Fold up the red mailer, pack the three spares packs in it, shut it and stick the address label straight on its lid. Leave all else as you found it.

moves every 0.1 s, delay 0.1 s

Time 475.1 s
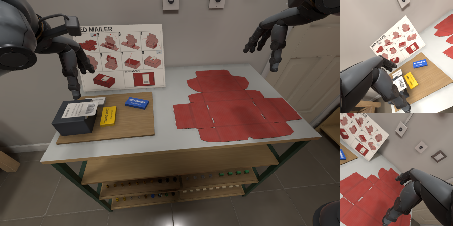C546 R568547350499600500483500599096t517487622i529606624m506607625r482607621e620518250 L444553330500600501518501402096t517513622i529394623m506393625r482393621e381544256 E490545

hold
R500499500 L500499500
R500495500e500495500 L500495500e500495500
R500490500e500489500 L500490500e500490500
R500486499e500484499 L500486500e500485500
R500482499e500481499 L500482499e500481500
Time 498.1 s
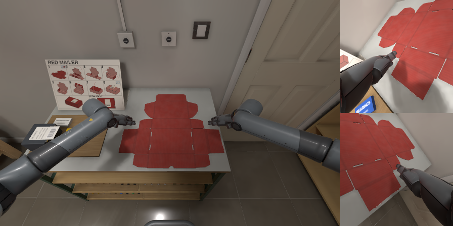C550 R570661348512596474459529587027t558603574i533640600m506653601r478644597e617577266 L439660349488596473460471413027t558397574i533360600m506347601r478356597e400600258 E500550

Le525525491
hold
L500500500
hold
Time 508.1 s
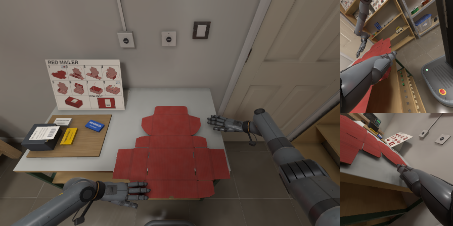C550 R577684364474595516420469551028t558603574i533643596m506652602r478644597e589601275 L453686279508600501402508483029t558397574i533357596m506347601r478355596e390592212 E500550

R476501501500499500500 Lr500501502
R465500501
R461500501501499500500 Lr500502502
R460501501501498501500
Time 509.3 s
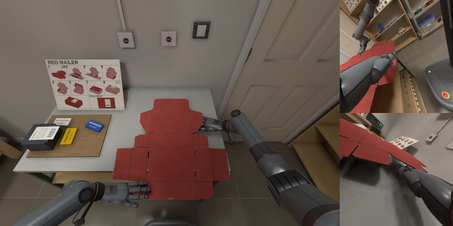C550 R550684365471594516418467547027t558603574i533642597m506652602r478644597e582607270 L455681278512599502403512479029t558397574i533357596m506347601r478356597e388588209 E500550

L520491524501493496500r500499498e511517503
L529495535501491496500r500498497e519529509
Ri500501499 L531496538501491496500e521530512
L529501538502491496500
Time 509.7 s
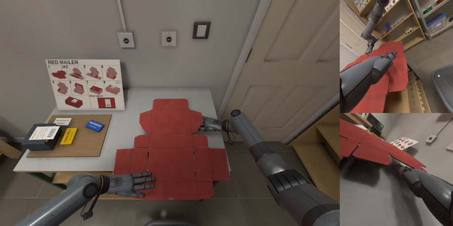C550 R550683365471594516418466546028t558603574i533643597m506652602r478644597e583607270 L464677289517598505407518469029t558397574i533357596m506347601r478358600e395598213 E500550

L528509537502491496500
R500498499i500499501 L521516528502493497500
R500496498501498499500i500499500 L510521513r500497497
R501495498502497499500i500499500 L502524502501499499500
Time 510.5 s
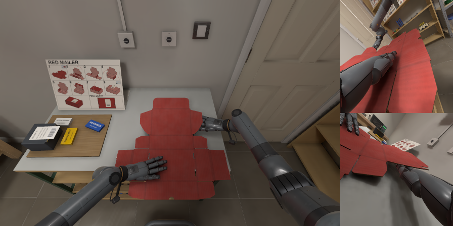C550 R551681365472594518416467542028t558603574i533642596m506652602r478644597e584608269 L475688304525596512413528460033t558397574i534354593m506342595r478351591e405609221 E500550

R500500501 L498510498i500503503m500505506r501504505
Ri500499501 Lm500506507r501505506
Li499504505m500507509r501506507
R500494498503497499500 Lm500508510r501507508
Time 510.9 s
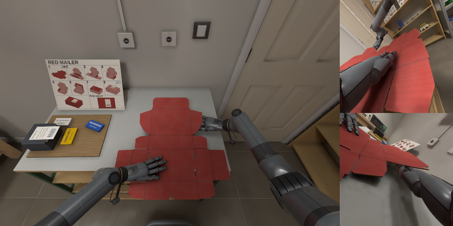C550 R550681365472594518416467542027t558603574i533641598m506652602r478644597e584608269 L475689304526596513413529460033t558397574i534354591m506342594r478351590e404609221 E500550

R500484493507492497500 Li499504506m500508511r501507509
R499478490510489496500i500501500 Li499505506m500509511r501508509
R500478489511488496500i500502498 Li499506507m500509511r501508510
R500479489511488496500t504499500 Li499507509m500511512
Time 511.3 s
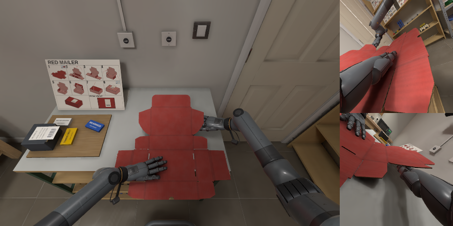C550 R550674362474593525410467528026t555604574i533641598m506652602r478644597e589609262 L475688304526596513413529460032t558397574i534355593m506343597r478353593e404609221 E500550

R500481491511487497500 L497510498496500506500i499506508m500511513
R500483491511487497500t505498500 L497510498i499508509m500512513r501509509
R501485489511487498500t502499500i500500501e512497490 Li499506507m500513513r501509510
R501486487511487499500t503499500i500501500 Lm500512512r501509510
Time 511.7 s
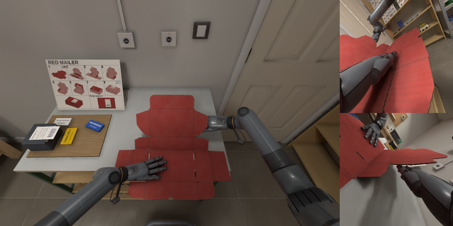C550 R551665357472589537405469503027t555604574i533643596m506652602r478644597e594608257 L476688305527595513413530460029t558397574i533357596m506346600r478356596e404609221 E500550

R501486485511487499500t506498499 Li499506506m500512512r501509510
R500486482511487499500 Li499505506m500512513r501508509
R500487479512488499500t506498499i500499500 Li499506506r501508508
R500491475512489500500 Lr501507507
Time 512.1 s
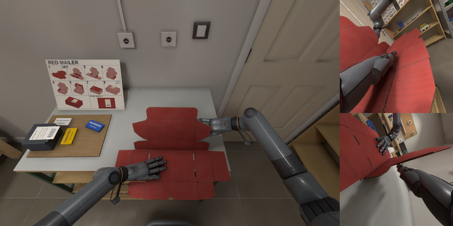C550 R550659351467583545406472483028t558603574i533643596m506652602r478644597e598608250 L476688305527595514413530460029t558397574i533357596m506346600r478356598e404609221 E500550

R499497470511491500500 Li499505505r501508508
R498504466509493500500 Li499506506m500511511r501507507
R498510467506496500500t503499500
R499513473504498501500
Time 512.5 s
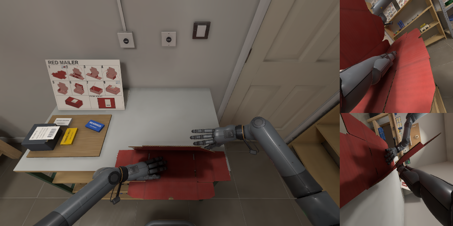C550 R550658337462575553408477468028t559603573i533642596m506652602r478644597e601609236 L476688305527595514413530460028t558397574i533358597m506347601r478357598e404609221 E500550

R500514480 Li499505505m500511511
R500514485500500500500 Lm500512511
R500515487t501499500 Lr501506506
R500512489
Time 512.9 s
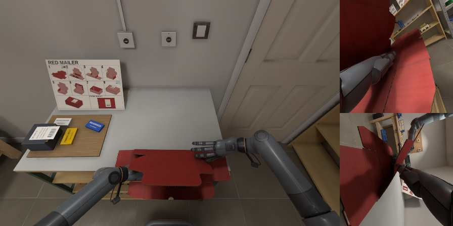C550 R550664328461574555409477466028t559603574i533642596m506652602r478644597e600610229 L476688305527595514413530460028t558397574i533358597m506347601r478357598e404609221 E500550

Li499506506m500512512
R499503499t502499500 Lr501506506
Ri500501500
Rt501500500
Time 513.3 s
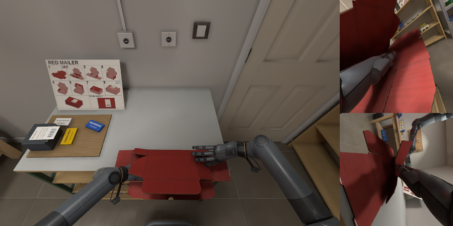C550 R550666326461574555409476467028t558603574i533642597m506652602r478644597e600610227 L476688305527595514413530460028t558397574i533358597m506347601r478356598e404609221 E500550

hold
Ri500501499 Li499506507m500513513r501505505
hold
Li499506506
Li499505506
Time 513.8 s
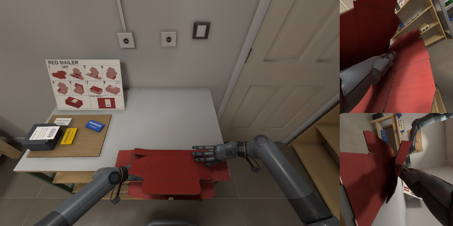C550 R550666326461574555409476467028t557603574i533643597m506652602r478644597e600610228 L476688305527595514413530460028t558397574i533358597m506347601r478356597e404609221 E500550

hold
hold
Rt501500500 Li499504505
Ri500501498 Lm500514513
Li499505506
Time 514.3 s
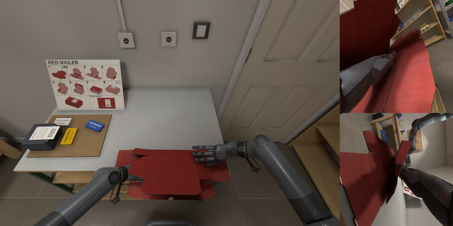C550 R550666326461574555409476467028t557604574i533643597m506652602r478644597e600610228 L476688305527595514413530460029t558397574i533357597m506346601r478356597e404609221 E500550

Rt502499500
Li499505505
Li499505505m500514513
Ri500502496 Li499504504
Ri500502496 Lm500514513
Ri500502495 Li499504503
Ri500503494 Li499504502
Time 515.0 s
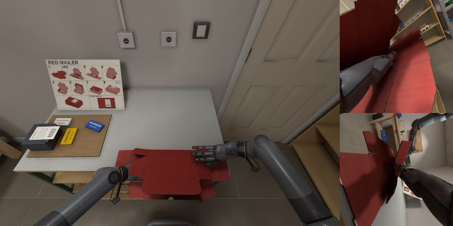C550 R550666326461574555409476467028t557603574i533642598m506652602r478644597e600610228 L476687305527595513413530460028t558397574i533358598m506347601r478357598e404609222 E500550

Ri500503493 Li500503502m500513513
Rt501499500i500502495 Li500503501
Ri500501497 Li499504502r501504505
Rt501500500 Li500502501
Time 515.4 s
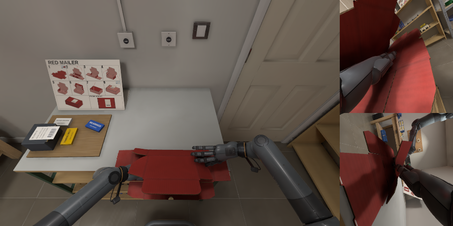C550 R550666326461574555409476466029t557603574i534644591m506652602r478644597e600610228 L476688305527595514413530460029t558397574i533358596m506346600r478356597e404609221 E500550

Ri500501500 Li500500499
Rt502499500i500500501 Li500499499m500515515
Li499503505
R502495509497502500500i500500502 Lr501505506
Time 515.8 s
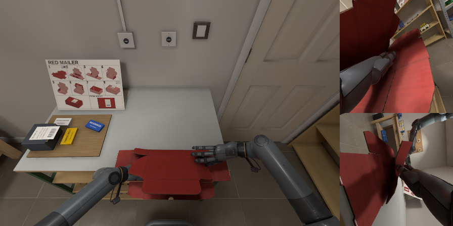C550 R550666326461574555409476466029t557603574i534645592m506652602r478644597e600610228 L476688305526595514413530460029t558397574i533357594m506345600r478355596e404609221 E500550

R508483525492504499500t501500500i500499502 Li499504506m500515515
R513480536488506499500t500501500i500498503 Li500503503r501504505
R517486538486507500500t498501500i500498504 Li499504504
R522495536485506500500i500498504 Li499505505r501505506
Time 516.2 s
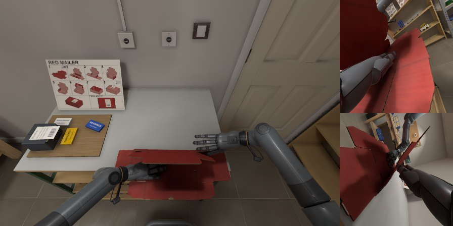C550 R555659338465582545407472478028t557604574i533644595m506652602r478644597e602608240 L476688305527595514413530460029t558397574i533357595m506346600r478355597e404609221 E500550

R528501535486504500500t500501500i500499502 Li499503504m500515515
R534503523488504500500t502500500
R540503504490506500500 Lm500515514r501504504
R533504484493506500500 L496510497i499505506r501505505
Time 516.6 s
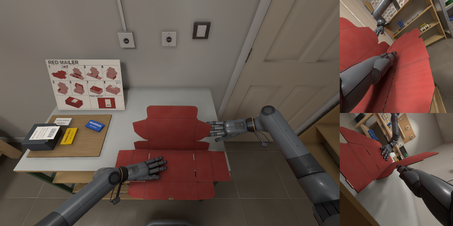C550 R570660346467589531406468490028t558603574i533642597m506652602r478644597e604603252 L476688304527595514413530460029t558397574i533357596m506346600r478356597e404609221 E500550

R513506468495505501500e513498468 L497507497r501504504
R498507460496504501500 L498504498m500516514
R493508458496502502500 L498502498i500502503r500502501
R493508458497502502500 L499501498i500501501r500502500
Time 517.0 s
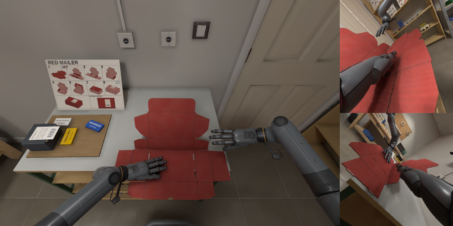C550 R572663330467591527406466498028t558603574i533642597m506652602r478644597e608603237 L476686305525596513413528460025t558397574i533360600m506350605r479360602e404609221 E500550

R493508458497503502500 L499499498
R494507457496503502500 L500496498497500504500i500498497m500512510r500500498
R494507457496502502500 L500495498i500497496m500511508r500496495
R493508458496502502500 L500494499i500497497m500509507r500495496
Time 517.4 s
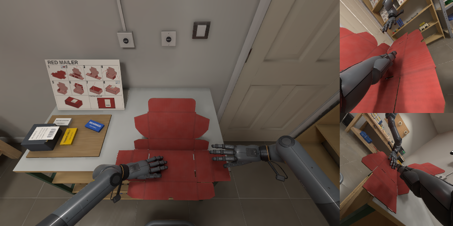C550 R569666308465591523407464505028t558603574i533642597m506652602r478644597e608602218 L477683304523597510412525459022t558397574i533359598m506358611r478358599e404609219 E500550

R493508458496502502500 L500494500i500498498
R487509459497503502500 L498495502499502501500m500502502
R475511463497504502500 L495498507499505501500m500499499
R467512465496504502500 L493499511500507501500m500494495
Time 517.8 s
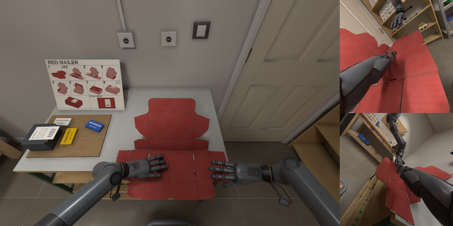C550 R562670293464591521408462511028t558603574i533642597m506652602r478644597e604599203 L476681305522597509411524462021t558397574i533357596m506361614r478356597e403608222 E500550

R465512466496504502500e490495475 L492500512500508500500m500490492
R465513466496504502500 L492500512500508500500m500490492
R466513466496504502500 L492500512500508500500m500493493
R466512465496504502500 L492500512500509500500m500496495
